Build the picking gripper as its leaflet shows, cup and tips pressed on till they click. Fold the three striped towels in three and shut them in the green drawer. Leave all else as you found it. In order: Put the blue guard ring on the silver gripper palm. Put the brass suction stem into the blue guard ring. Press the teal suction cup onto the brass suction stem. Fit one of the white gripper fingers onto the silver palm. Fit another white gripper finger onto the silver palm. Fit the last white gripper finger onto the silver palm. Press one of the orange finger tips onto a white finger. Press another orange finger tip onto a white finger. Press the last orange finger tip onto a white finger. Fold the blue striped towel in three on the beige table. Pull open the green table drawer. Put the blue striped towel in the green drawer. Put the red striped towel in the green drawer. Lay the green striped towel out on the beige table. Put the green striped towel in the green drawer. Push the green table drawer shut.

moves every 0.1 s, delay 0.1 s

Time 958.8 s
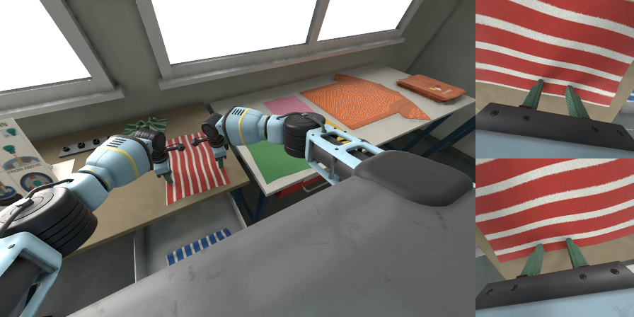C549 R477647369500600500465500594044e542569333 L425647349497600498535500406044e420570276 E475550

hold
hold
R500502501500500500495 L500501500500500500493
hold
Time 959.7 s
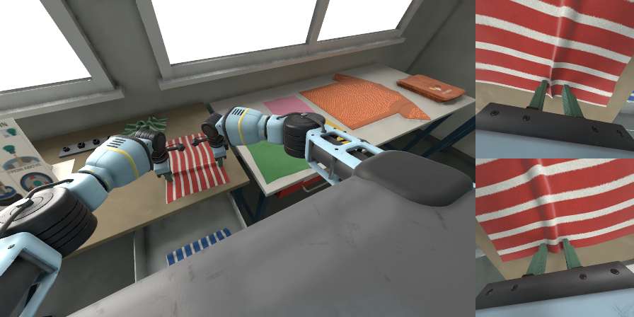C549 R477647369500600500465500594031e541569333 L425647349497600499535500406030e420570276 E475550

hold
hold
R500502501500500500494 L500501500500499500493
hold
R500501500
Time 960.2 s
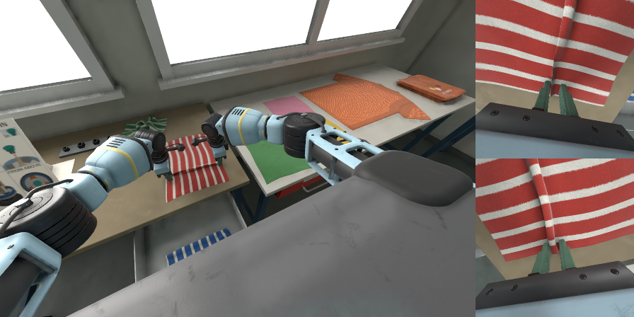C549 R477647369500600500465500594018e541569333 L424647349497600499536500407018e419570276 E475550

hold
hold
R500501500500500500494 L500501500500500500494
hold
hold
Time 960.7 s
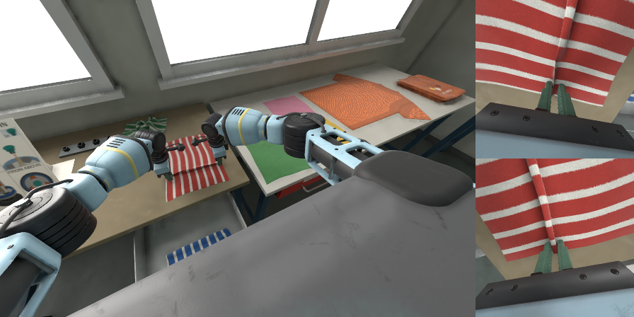C549 R477647369500600500465500594012e541569333 L425647349497600499536500407012e419570276 E475550

hold
R500502500500500500496 L500501500500501500496
hold
hold
R500501500500500500495 L500501500500500500497
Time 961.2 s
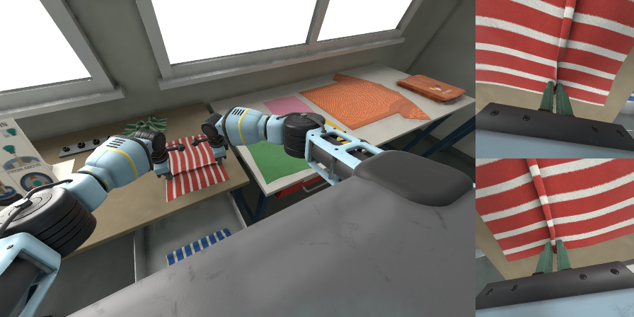C549 R477647369500600500465500594009e541569333 L425647349497600499535500406007e419570276 E475550

R500501500500500500495
L499501500500500500497
hold
hold
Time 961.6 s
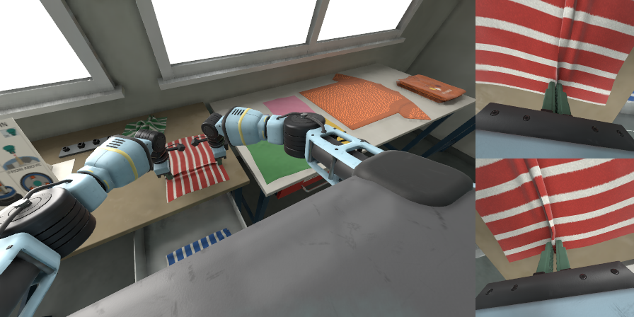C549 R477647369500600500465500594007e541569333 L425647349497600499535500406002e419570276 E475550

L500501500499500500504
hold
L500501500500499501500
hold
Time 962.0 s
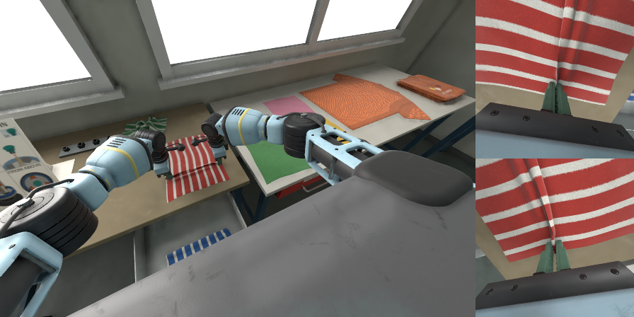C549 R477647369500600500465500594007e541569333 L425647349497600498535500406002e420570276 E475550

L499501500500500500500
hold
hold
hold
R500499501 L500499500
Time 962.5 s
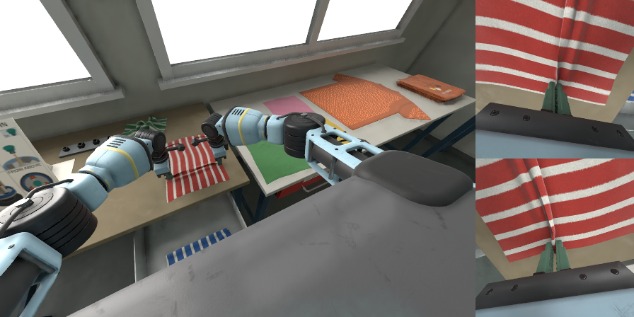C549 R477647369500600500465500594007e541569333 L425647349497600499536500407002e420570276 E475550

R500496500 L500495500
R500490500 L499490500
R500485500 L499485499
R500481499 L500481498
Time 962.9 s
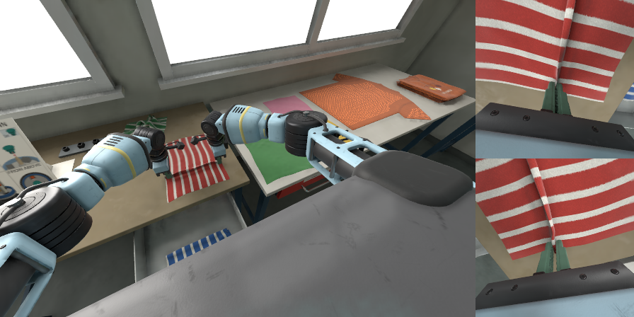C550 R477644369500600500465500594007e542568333 L425644349497600499536500407002e418569276 E475550

R500477499e505485505 L500478497
R500473497 L500473496e484484497
R501470495500499500500 L501470494e482482496
R501469492 L501468491500499501500
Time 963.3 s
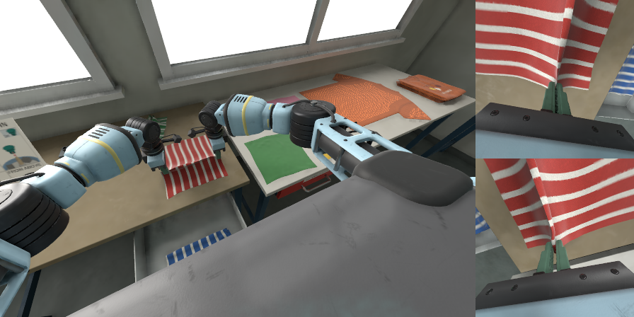C550 R477633368500600500465500594007e545563335 L425633348497600499536500407002e411564274 E475550

R501467490499499500500 L501467489
R501466490 L501466489499499500500
R501467490500499501500 L502467489499499500500
R501468489500499501500 L502468488
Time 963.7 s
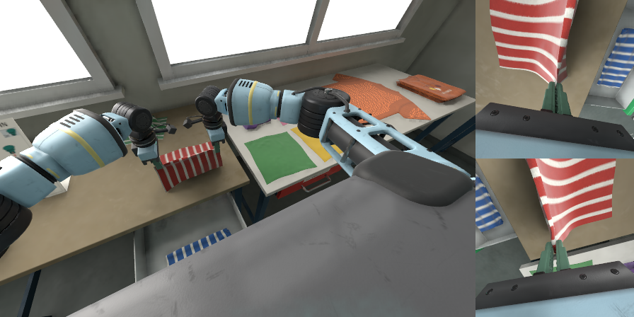C549 R477618364499600500464500593007e549556337 L425618343496600499537500407002e403557272 E475550

R501469487499498500500e507483502 L502470485499499501500
R502471484e508483502 L502471483
R502471481499499501500 L503472480e485484491
R503474478499499501500 L503474477499499500500
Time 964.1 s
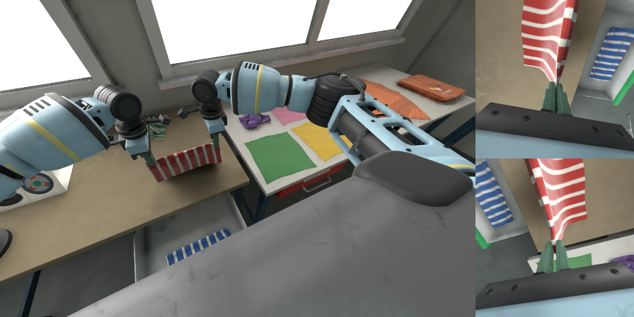C550 R478604357499600499462500592007e554549338 L427604336495600498538500408002e397551268 E475550

R504475476499499501500 L504475475500498501500
R504477474499499501500 L504478473
R503477474499499501500 L504478474499499500500
R503480473499499501500 L504480473499499500500
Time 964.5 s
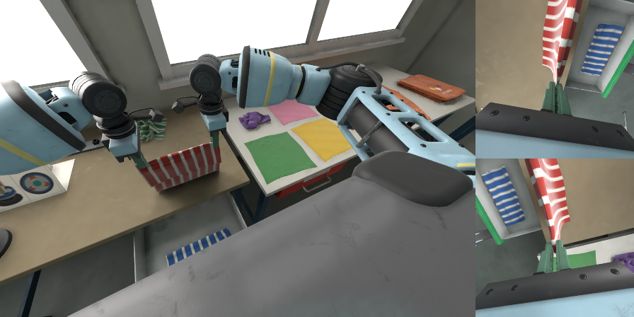C550 R480593346497600499460500592007e558544339 L429593325494600498540501408002e390545263 E475550

R504485473499499501500 L504484471499499501500
R504490471 L504489470e488493487
R503495469500499500500 L504496469499499500500e488495486
R504500467500499501500 L504501467499499500500
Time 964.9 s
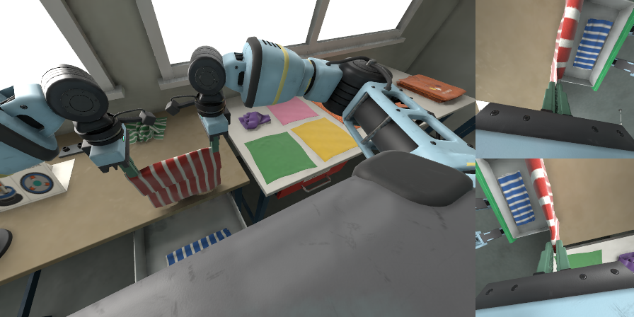C550 R482587334495600498459500591007e561542339 L431587312493600498541501409002e384542257 E475550

R504505466499499501500e503500500 L504505466
R504507466 L505507466499499501500
R504507466 L504508466
R504510468 L504509467
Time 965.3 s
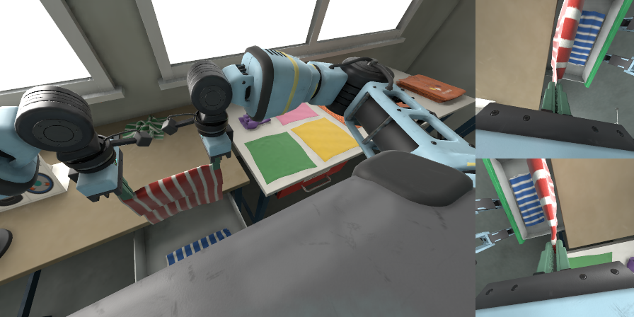C550 R484589319495600498458500591007e562542339 L433589297492600497542500409002e379543250 E475550

R503513470499499501500 L504512469
R503517474 L504517473
R504522477 L504522477
R504525481 L503524481500499500500
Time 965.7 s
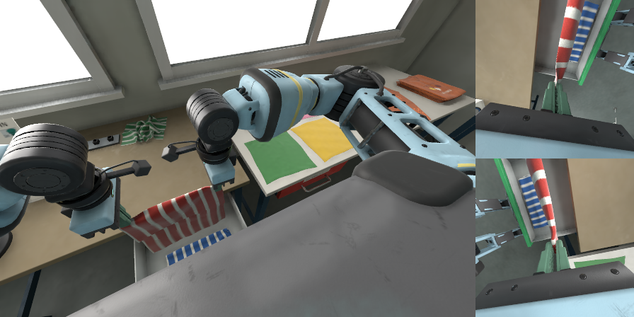C549 R486596306494600497457500590007e560545339 L435596284492600497542500409002e375547244 E475550

R503527484 L503527484
R503525487e496511499 L503525487e498511495
R503521490 L502521490
R502518492 L502518491
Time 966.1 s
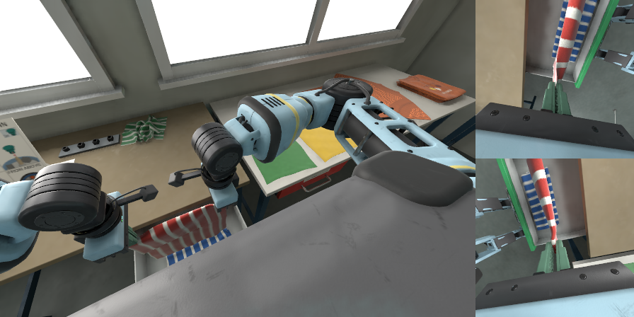C550 R487607300494600497457500590007e559551339 L436607277492600496543500410002e374552241 E475550

R502514493 L502515493
R501509495 L501510495
R501507496 L501506497
hold
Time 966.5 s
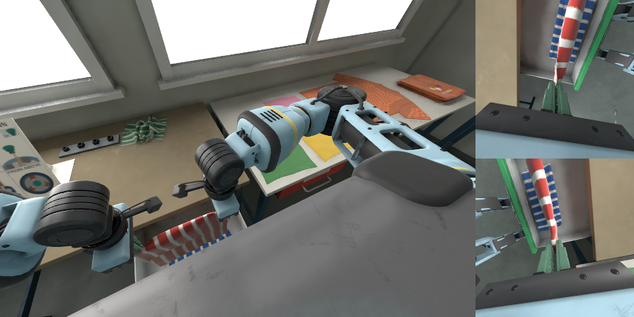C550 R488612297494600497457500590007e558555338 L437613274492600496543500410002e373556240 E475550

L500501500
hold
hold
hold
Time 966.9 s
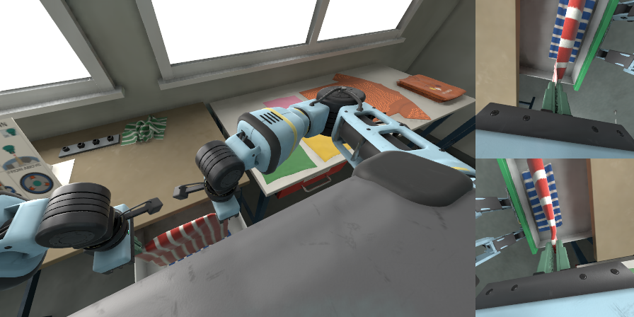C550 R488613296494600497457500590007e558555338 L437613274492600496543500410002e373556240 E475550

hold
hold
hold
hold
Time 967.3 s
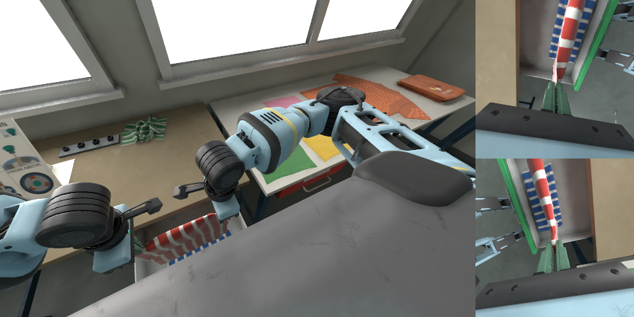C550 R488613296494600497457500590007e558555338 L437613274492600496543500410002e373556240 E475550

hold
hold
hold
hold
